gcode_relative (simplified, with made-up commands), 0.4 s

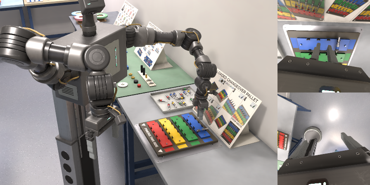R 452 -448 461, 0 0 -100, 0 -100 0, 110. L 472 384 97, 0 0 -100, 63 -77 0, 24. Base. Camera 977 -1086 1107, -46 74 -49, 85 52 -1

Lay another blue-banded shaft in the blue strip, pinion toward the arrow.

T2 G91 G1 X-62.9 Y90.5 Z-3.1 A0.1 B0.0 C-20.4 S23.7
